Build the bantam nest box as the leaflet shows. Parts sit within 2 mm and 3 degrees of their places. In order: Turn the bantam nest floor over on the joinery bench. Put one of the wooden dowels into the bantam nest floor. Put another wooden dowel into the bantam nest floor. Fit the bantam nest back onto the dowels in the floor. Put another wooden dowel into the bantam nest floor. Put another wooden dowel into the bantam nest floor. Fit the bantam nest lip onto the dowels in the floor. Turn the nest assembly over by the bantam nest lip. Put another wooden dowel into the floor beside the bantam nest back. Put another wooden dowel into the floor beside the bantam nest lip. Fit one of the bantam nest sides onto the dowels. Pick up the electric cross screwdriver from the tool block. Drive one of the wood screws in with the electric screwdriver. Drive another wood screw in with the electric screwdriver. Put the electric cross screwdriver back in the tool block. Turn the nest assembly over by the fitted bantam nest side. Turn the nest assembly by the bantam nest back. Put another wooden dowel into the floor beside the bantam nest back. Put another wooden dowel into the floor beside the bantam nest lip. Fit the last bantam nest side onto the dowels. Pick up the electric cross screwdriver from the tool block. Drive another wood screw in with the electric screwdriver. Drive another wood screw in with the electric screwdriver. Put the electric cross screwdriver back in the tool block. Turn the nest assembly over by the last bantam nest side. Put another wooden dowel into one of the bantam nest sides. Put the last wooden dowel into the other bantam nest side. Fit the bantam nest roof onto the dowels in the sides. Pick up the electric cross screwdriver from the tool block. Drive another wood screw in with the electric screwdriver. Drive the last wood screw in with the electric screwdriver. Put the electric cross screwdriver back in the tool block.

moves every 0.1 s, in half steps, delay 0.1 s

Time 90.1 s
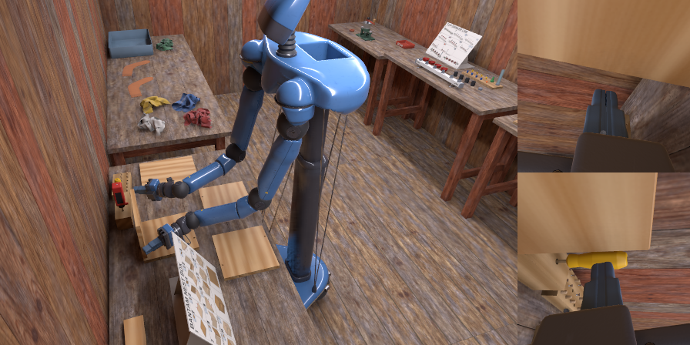C536 R362775593406525525473404497000e475751630 L392790512432514428506599513000e506753552

R488438499503514444500 L499448488518482466500
R493444489499508441500 L497436488523486460500
R498452480495502441500 L493428489527490457500
R504462470491496442500 L491426495532496453500
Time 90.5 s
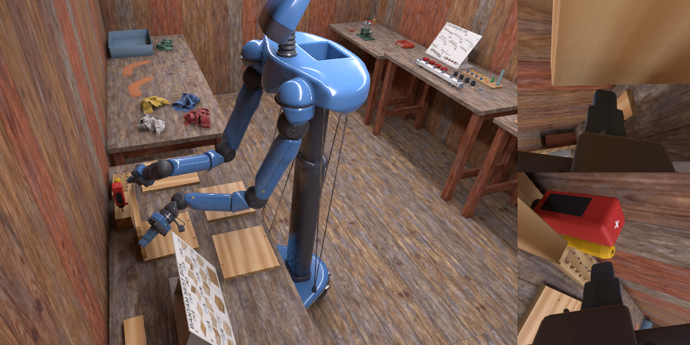C536 R360762591428561533436423500000e461742621 L392777509449542425529591531000e500750552

R510474463489492444500 L489428505536502452500
R517486456485490444500 L488436517540508454500
R522496448480488445500 L487446529541512457500
R528506449480486447500 L485460543543514461500
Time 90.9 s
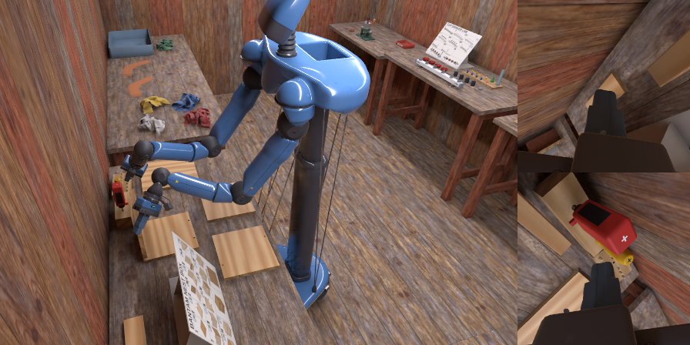C536 R363757582459589521410457501000e447729614 L389762512467575443558564551000e482740548

R532514449480486447500 L485478555544516465500
R529520459479488453500 L486496565546516465500
R524524471480492461500 L488508569548514467500
R514532484489496476500 L493518562546514471500
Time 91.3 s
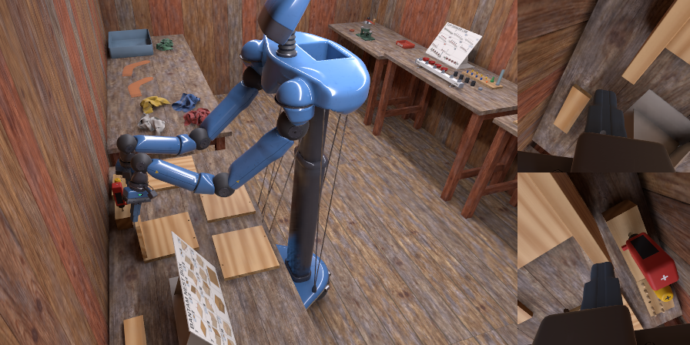C536 R370760572493600504400493495000e438718613 L386758525486596476577525558000e467727545

R505534495 L498524548539512476500
R502522500 L501532526524506487500
L501536508
L502524500
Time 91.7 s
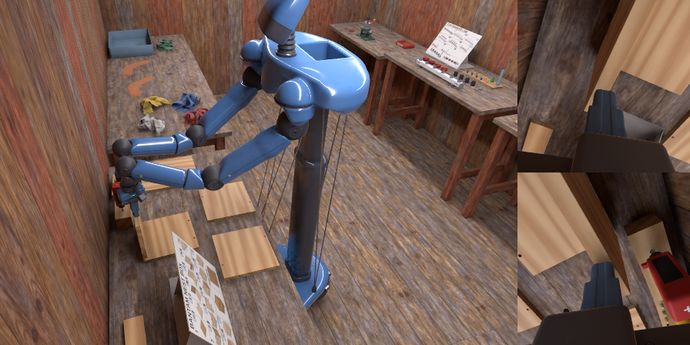C536 R371766571500600501400500494000e438718613 L385764533500600500583500555000e463721543

hold
hold
hold
R500514500 L500514500
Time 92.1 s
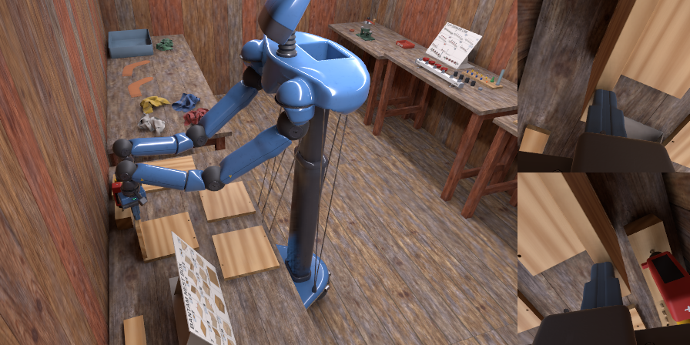C536 R371766571500600501400500494000e438718613 L385766533499600500583500555000e463722543

R500526498 L500526500
R502530500 L502530500
R502536500 L502536502
R500544500 L500544500
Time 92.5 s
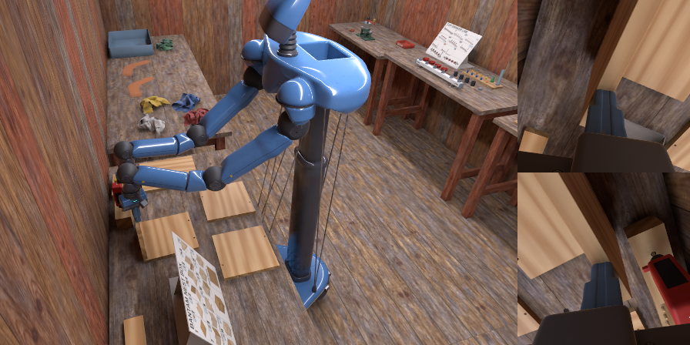C536 R371769571498600500400498494000e438718613 L385770533498600499583502555000e464722543

R498550500 L498550500
R498554500 L498554500
R500554500 L500554500
R500554498
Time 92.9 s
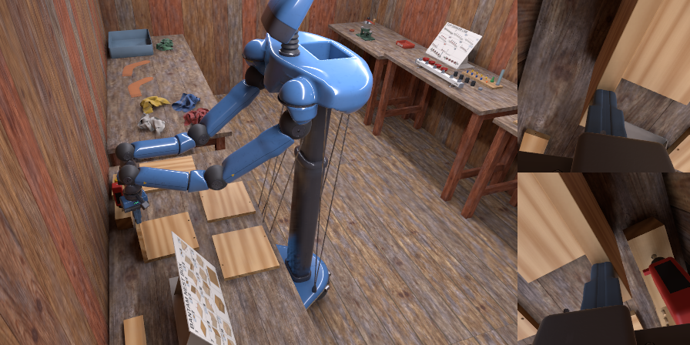C536 R371771571497600500400497494000e438718613 L385771533497600499583503555000e464722543

hold
L498552500
hold
R500550498 L500548500
R500536498 L500526500
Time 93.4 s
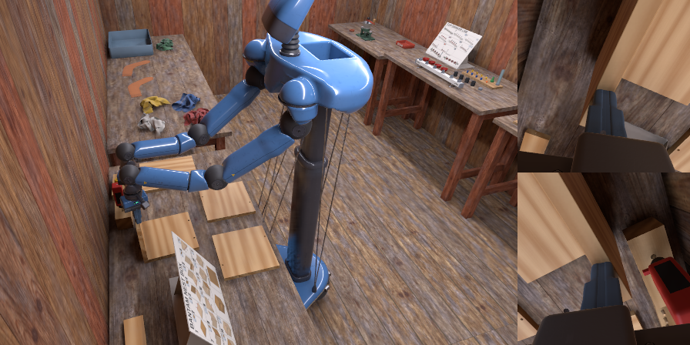C536 R371771571497600500400497494000e438718613 L385771533497600499583503555000e464722543

R498520498 L498498500
R498500498 L500468498
R502480500500500498520 L503440494502498500500
R502464500 L518436486499490508500
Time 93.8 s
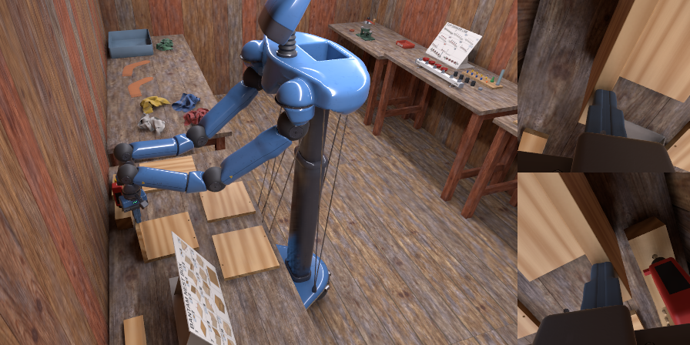C536 R370771571500600501400500494000e438719613 L385767533499600500583501556000e464723542

R501460506500504500500 L535446474498484514500
R494468515500514500500 L545458463500478520500
R483480524498524502500 L550464454499474524500
R476488535496530502500 L557466444499468526500
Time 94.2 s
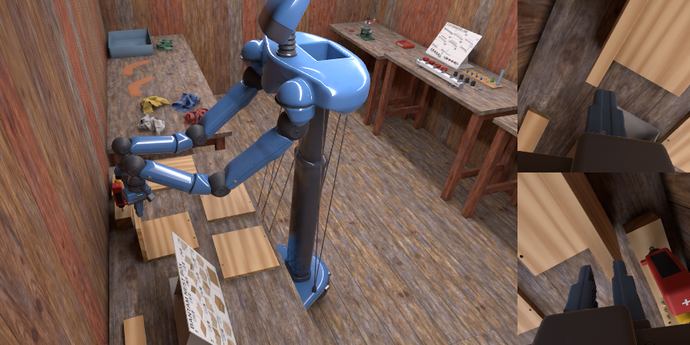C536 R370764572500600500400500499020e437718614 L391756528489599499576509565000e470729541

R471492543496530500500 L564466439499464528500
R468492553496532502500 L573464432498462532500
R465492558496534503500 L581462425496458536500
R464496562496536503500 L586464422495454538500
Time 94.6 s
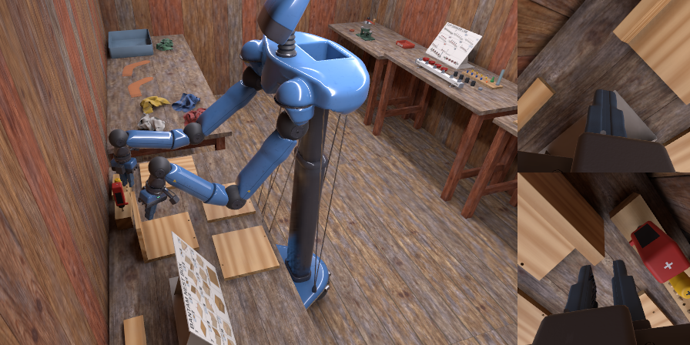C536 R362761583498600497403499526020e433718621 L407747512465593490548527583000e490744536

R462500566494538503500 L588464418497454540500
R462508568494540503500 L589466416497454540500
R462512566495540505500 L587468416497454538500
R464518566495538505500 L587468416497454538500
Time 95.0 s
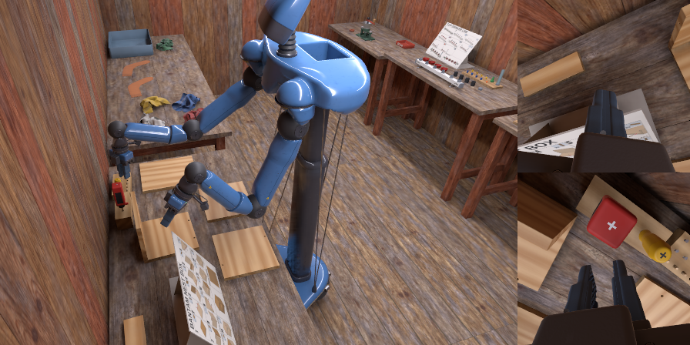C536 R354762598494600493415499553020e431719629 L427739494445579472507537593000e509752536

R466522566495538505500 L591468416497454538500
R468524567493538505500 L593468416495454540500
R470524563493536507500 L593468416495454540500
R473524559495534507500 L595470417497454540500
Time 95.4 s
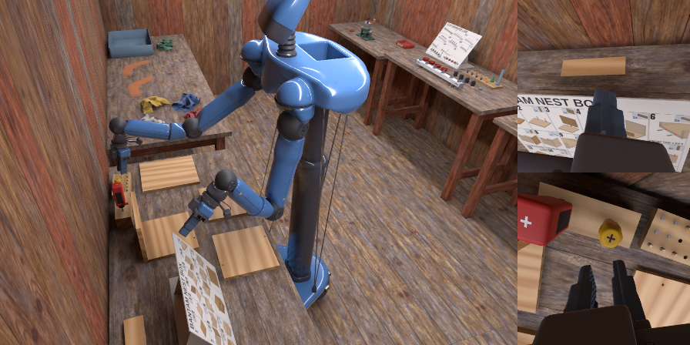C536 R347766611489599492432499573020e430721635 L445733478438562453469535588000e522756540

R473524555495532507500 L595470417497454538500
R476524549495528507500 L595472415495454538500
R481522542497526506500 L593474416495454538500
R484518536497522506500 L588478424498458536500
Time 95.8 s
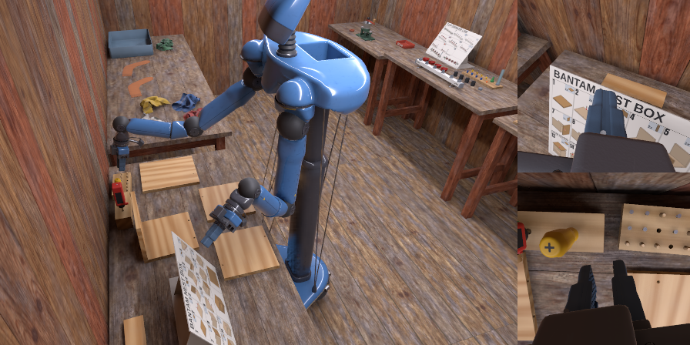C536 R341772624481598491454499589020e430723643 L468725457444541428428519567000e533757548

R486514531497518506500 L579480433498464532500
R489512527498514504500 L565486445497470524500
R492508519498512504500 L547490459498476518500
R497504512 L525494479499486510500
